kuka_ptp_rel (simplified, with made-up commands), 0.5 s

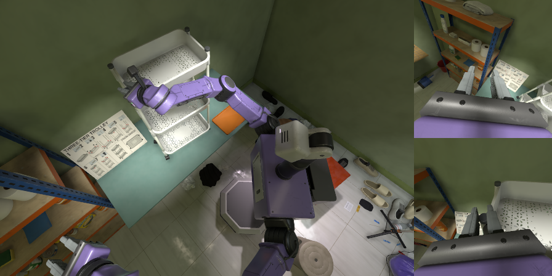R joints 125 25 97 67 -98 -115 -88, 658 -239 734, 81 -49 -33, -49 -87 8, 21. L joints 131 38 93 56 74 77 -15, 675 273 763, 88 -25 -41, -27 -96 0, 38. Torso joints 826. Base. Camera 329 210 1259, 4 -44 -90, -100 -4 -2

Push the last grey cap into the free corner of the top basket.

R: PTP_REL {A1 0.21, A2 0.06, A3 -0.03, A4 0.24, A5 0.29, A6 -0.31, A7 0.21}
R: GRIP(0.1)
L: PTP_REL {A1 0.06, A2 0.28, A3 0.01, A4 0.41, A5 -0.05, A6 0.01, A7 0.16}
